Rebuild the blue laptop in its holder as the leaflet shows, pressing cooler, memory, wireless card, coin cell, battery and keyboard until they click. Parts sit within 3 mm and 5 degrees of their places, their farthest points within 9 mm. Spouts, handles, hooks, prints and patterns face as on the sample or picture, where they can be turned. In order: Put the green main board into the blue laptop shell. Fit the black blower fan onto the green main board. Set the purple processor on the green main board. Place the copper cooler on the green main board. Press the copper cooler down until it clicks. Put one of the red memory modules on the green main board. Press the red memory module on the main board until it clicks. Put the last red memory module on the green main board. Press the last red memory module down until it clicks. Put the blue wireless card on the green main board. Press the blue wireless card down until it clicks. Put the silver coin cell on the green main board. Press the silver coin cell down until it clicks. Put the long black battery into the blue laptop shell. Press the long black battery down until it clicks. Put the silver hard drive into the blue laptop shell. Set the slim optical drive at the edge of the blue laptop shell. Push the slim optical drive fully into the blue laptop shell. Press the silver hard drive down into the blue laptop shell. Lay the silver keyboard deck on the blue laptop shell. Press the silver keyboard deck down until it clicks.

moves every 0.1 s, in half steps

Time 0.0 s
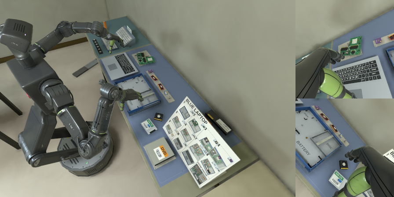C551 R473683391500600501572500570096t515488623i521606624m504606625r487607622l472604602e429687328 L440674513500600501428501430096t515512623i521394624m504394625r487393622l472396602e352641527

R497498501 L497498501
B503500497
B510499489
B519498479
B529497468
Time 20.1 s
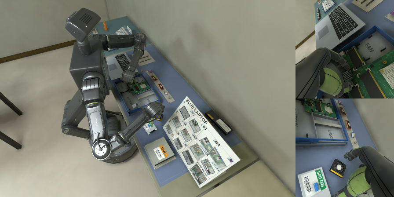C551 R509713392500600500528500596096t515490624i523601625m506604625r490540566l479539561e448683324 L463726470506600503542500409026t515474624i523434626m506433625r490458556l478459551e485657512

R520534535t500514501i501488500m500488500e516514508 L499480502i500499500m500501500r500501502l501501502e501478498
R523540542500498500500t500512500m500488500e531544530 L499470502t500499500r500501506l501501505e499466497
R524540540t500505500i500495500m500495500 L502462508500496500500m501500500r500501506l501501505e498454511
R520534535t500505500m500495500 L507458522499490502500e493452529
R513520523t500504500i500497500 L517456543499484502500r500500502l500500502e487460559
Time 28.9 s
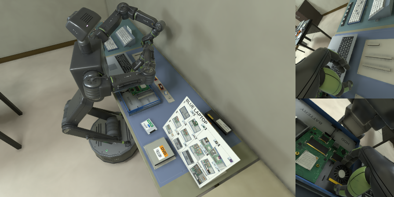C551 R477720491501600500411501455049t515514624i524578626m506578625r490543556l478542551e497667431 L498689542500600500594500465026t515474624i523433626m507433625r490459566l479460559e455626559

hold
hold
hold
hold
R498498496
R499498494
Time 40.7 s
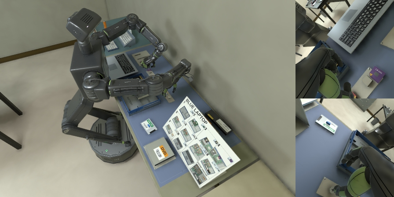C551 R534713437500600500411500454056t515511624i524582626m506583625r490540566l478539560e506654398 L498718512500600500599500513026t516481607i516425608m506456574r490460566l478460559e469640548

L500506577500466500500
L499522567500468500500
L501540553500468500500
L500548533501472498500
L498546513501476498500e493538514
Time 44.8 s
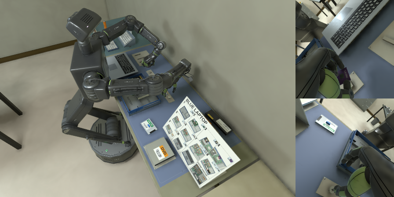C551 R534713438500600500411500454056t515511624i524582626m506583625r490540566l478539560e506654398 L498724522501600500598500519018t517476607i517431609m506456566r490459559l479459554e464646556

L492484451502536501500
L493490450500534500500
L490494450500534500500
L490496450500534500500e527492460
L490498450500534500500e525490459
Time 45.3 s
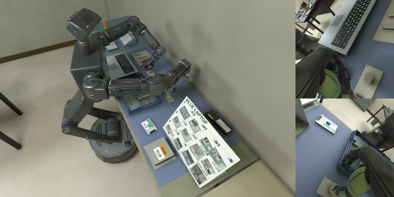C551 R534713438500600500411500454056t515511624i524582626m506583625r490540566l478539560e506654398 L496722509500600500599500486018t517476607i517431609m506456566r490459559l479459554e471644547

L491498448500534500500
L490498450500534500500
L490498450499536502500
L490498450498534499500
L490498450498534499500
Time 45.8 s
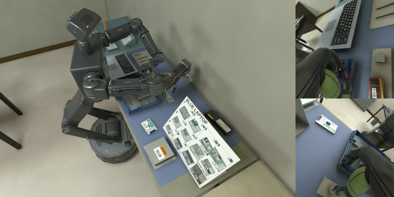C551 R534713437500600500411500454056t515511624i524582626m506583625r490540566l478539560e506654398 L494722494500600500588500452018t517476607i517431609m506456566r490459559l479459554e477643536

L490498450500534500500
L490498450500534500500
L490498450500536500500t499498499i501505498r499499500
L490500450500536500500
L492500451498534499500
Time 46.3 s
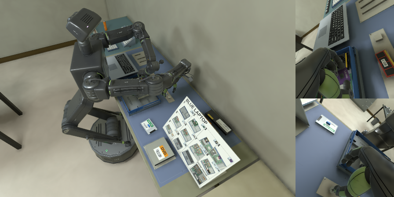C551 R534713437500600500411500454056t515511624i524582626m506583625r490540566l478539560e506654398 L492722481500600500569500428018t517477607i517431608m506456566r490458559l478459554e482643522

L492500451498534499500
L491506456500534500500
L491514463500532500500
L492514476500524500500
L497506491e503514492
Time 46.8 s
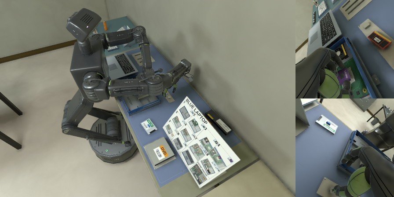C551 R534713437500600500411500454056t515511624i524582626m506583625r490540566l478539560e506654398 L490725470500600500545500411018t517477607i517431608m506456566r490458559l478459554e484644511

Le501506503
L499498502498500499500
hold
hold
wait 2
L498500503
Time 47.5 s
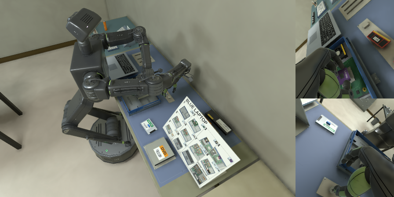C551 R534713437500600500411500454056t515511624i524582626m506583625r490540566l478539560e506654398 L490725470500600500545500410018t517477607i517431608m506456566r490458559l478459554e484645511

hold
L498498503
hold
hold
L494500501508500488500e502508494
L493500500514500478500e503516492
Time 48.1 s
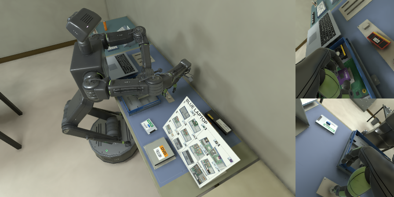C551 R534713437500600500411500454056t515511624i524582626m506583625r490540566l478539560e506654398 L490725471503600502545500411018t517477607i517431608m506456566r490458559l478459554e484645511

L493500500515500474500e503522488
L492502502515500474500e503524488
L493508500510500485500e503526492
L497514501503500495500e502530497
L499518502e501530506
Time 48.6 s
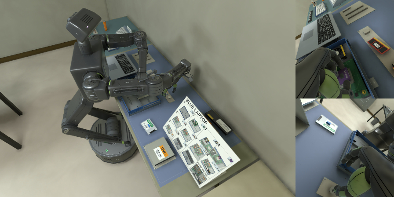C551 R534713437500600500411500454056t515511624i524582626m506583625r490540566l478539560e506654398 L490727471520597512545502411018t517477607i517431608m506456566r490458559l478459554e485652508

L499514502e501528506
L499508502e499524504
L497504501t500499499i501504498e499522504
Li500501500
Lt500501500i500499500
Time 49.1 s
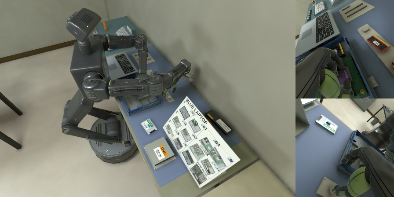C551 R534713437500600500411500454056t515511624i524582626m506583625r490540566l478539560e506654398 L490729471520597511545501411018t517477607i517431608m506456566r490458559l478459554e485658510

Lt499503500i499496500
Lt499505501i499495500
Lt499504500
Lt499503500
hold
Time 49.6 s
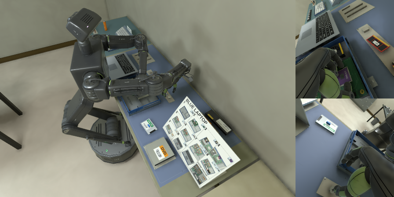C551 R534713437500600500411500454056t515511624i524582626m506583625r490540566l478539560e506654398 L490729471520597511545501411024t517481607i517428608m506456566r490458559l478459554e485658510

Lt499502500i500498500
hold
Lt498501500
Lt499501500i499498500
hold
R494498498500502500500 Li499498501
R478498486500512500500e500494471 L497492501t499499500i500501500m500500508r500502507l501502505
R462498470500522500500e498482441 L496484499t500497500i501503499m500500506r500501504l501501504e501510510
R452496461500530500500e493482423 L496474499t500497499m500500502r500500501l500500501e499512512
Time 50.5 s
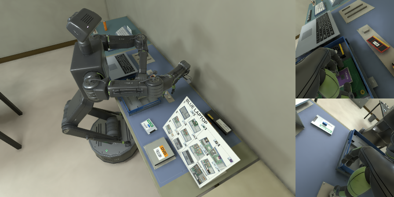C551 R530713434500600500408500462056t515511624i524582626m506583625r490540566l478539560e506652391 L490728471520597511545501411024t516481607i517427608m506457572r490460564l479461558e485659510

R447496457500532500500e489488418 L498466503i500503499m500500497l500500498
R447498457500532500500 L496456514500494500500t500498500i500502500r500500497l500500498
R448498459500534500500 L491450528499486502500t501497501i500502501m500500504r500501504l500501503e496432521
R447498460499534502500 L481460557497480505500t501498501i500500501e487408544
R446496459501532503500 L473474585497478505500t500498499i500502499m500500503r500500503l501500502e477424574
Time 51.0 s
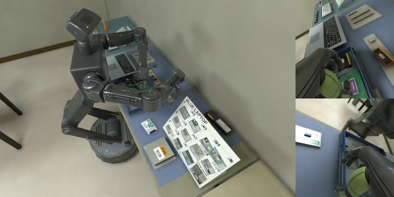C551 R517713422500600500400500492056t515511624i524582626m506583625r490540566l478539560e501650368 L488717477517598512552501415018t517477607i517431608m506457573r490460565l478461559e484647517

R447496460500532500500 L467486600496476507500t500498500i500501500m500500501r500500501l501500501e471460591
R449498461500532500500 L466494602496474507500t500499499i500502499l501500500e462464597
R454498465500528500500 L466496605495474504500t500500501i500499500m500500501e453468596
R462498470500522500500 L466496602495476504500t500499500e445484601
R479498484499514502500 L466496602496476507500i500499501e438496601
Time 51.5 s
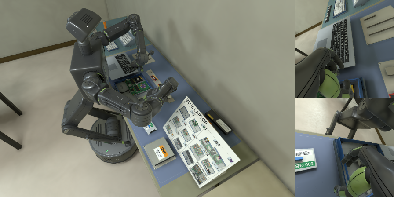C551 R504713412501600500402501519056t515511624i524582626m506583625r490540566l478539560e491649349 L479715504510599510570500429016t517475607i517431607m506457574r490460566l479461559e472637543

R493498496 L466496605496476507500
R499498502 L468496603495476504500
L466496602495474504500
L463496603495474504500
L466496602495476504500
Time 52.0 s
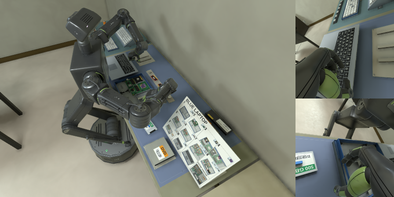C551 R504713411500600499402500521056t515511624i524582626m506583625r490540566l478539560e490650348 L470715533504600506585500448016t517474606i517431608m506457574r490460566l479461559e448639569

L467496600495476504500
L467496600496476502500
L469496594496478502500
L471496584496480502500
L476496568499484502500
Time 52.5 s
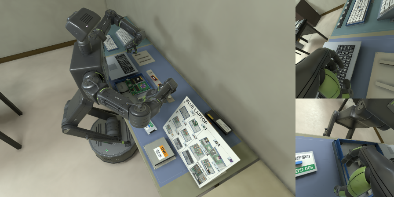C551 R504713411500600499402500521056t515511624i524582626m506583625r490540566l478539560e490650348 L461714558500600501594500467016t517474606i517431608m506457574r490460566l479461559e422645580

L482496553499488502500
L491496528500494500500
hold
hold
hold
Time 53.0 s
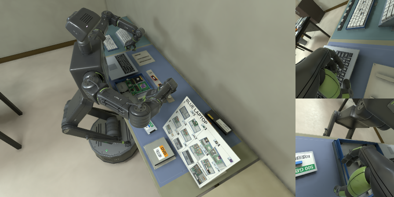C551 R504713411500600499402500521056t515511624i524582626m506583625r490540566l478539560e490650348 L459714566500600500596500472016t517474606i517431608m506457574r490460566l479461559e417647582

hold
hold
L499498497
hold
L499498497
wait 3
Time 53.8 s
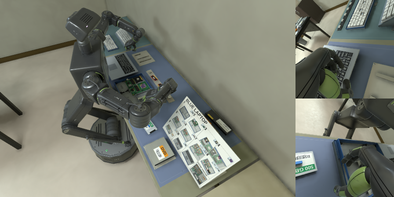C551 R504713411500600499402500521056t515511624i524582626m506583625r490540566l478539560e490650348 L459714565500600500596500472016t517474606i517431608m506457574r490460566l479461559e417647582

B503496495
B508489487
B513481477
B518473469
B523466460
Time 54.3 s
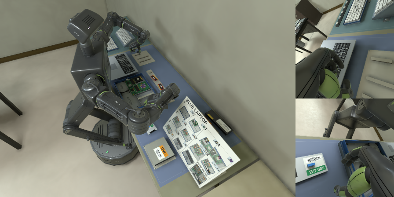C551 R506713402500600499403500526056t515511624i524582626m506583625r490540566l478539560e490650336 L469714558500600500595500467016t517474606i517431608m506457574r490460566l479461559e432647574

B527459453
L499498497 B530454447
B532450442
B535445437
B536444436
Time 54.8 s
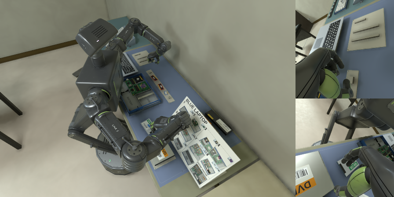C551 R516713356500600499412500547056t515511624i524582626m506583625r490540566l478539560e485650299 L514714516500600500585500447016t517474606i517431608m506457574r490460566l479461559e478647543

B536443434
R496498499501500498500 B536442433
B535443435
B534447439
B532450442
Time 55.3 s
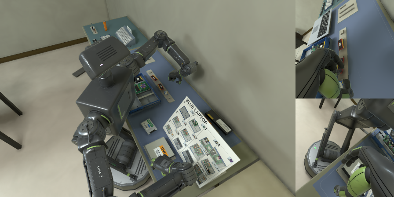C551 R514713308500600500424500565056t515511624i524582626m506583625r490540566l478539560e469650255 L548714465500600500571500430016t517474606i517431608m506457574r490460566l479461559e522647495

B529455448
B526461454
R498496503 B522467461
B517474469
B512482479
